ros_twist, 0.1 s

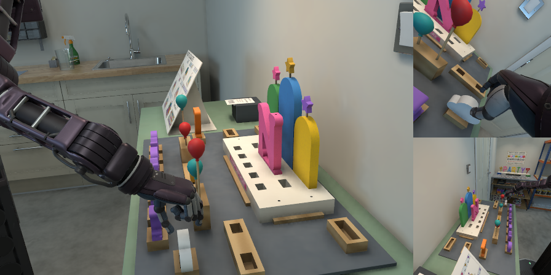R 178 -596 108, 13 -6 -99, 89 -43 14, 23, tips 12 15 105, 13 64 106, 5 36 63, -9 34 55, -18 32 50. Base. Camera -62 -1059 463, 51 79 -36, 83 -56 -6

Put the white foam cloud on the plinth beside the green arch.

twist: {linear: {x: 0.005, y: 0.003, z: -0.004}, angular: {x: 0.00, y: 0.00, z: 0.00}}
gripper: {position: 0.023}
thumb: {thumb_x: 0.000, thumb_y: 0.000, thumb_z: 0.000}
index: {index_x: 0.000, index_y: 0.000, index_z: 0.000}
middle: {middle_x: 0.000, middle_y: 0.000, middle_z: 0.000}
ring: {ring_x: 0.000, ring_y: 0.000, ring_z: 0.000}
little: {little_x: 0.000, little_y: 0.000, little_z: 0.000}
cmd_vel: {linear: {x: 0.000, y: 0.000}, angular: {z: 0.00}}
